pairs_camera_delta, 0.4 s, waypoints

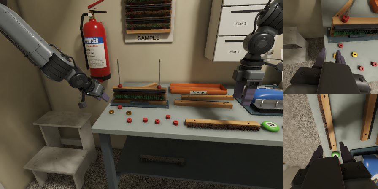R 391 17 574, 2 91 41, 13 -41 90, 57. L -196 18 744, 28 42 87, 92 14 -36, 36. Base. Camera 402, -3 -91 -41

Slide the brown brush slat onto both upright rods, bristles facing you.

R: position x=-56 y=+74 z=+41 rotation rx=-0.2 ry=+0.1 rz=-0.2 | L: position x=+0 y=+0 z=+0
